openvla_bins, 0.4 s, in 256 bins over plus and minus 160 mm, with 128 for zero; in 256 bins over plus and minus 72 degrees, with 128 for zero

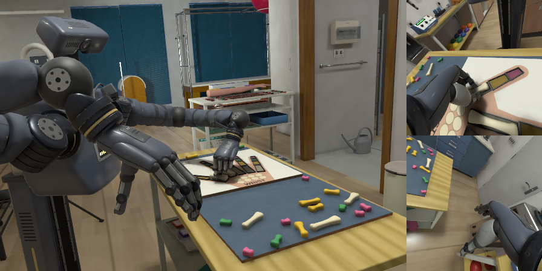R -71 109 497, 8 97 23, 99 -5 -14, 96, tips 15 -12 123, 21 106 124, 4 106 125, -13 107 122, -28 104 102. L 59 145 1214, -10 94 32, 47 -24 85, 3, tips 15 -36 124, 16 -62 125, 7 -45 63, -10 -43 56, -22 -42 51. Base. Camera 463, -8 -97 -23

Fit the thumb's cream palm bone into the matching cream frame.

128 128 128 128 128 128 255 128 128 128 128 128 128 128 128 128 128 128 128 128 128 128 128 130 128 128 128 128 0 128 131 130 128 124 129 128 128 128 128 128 128 128 128 128 128 128 128
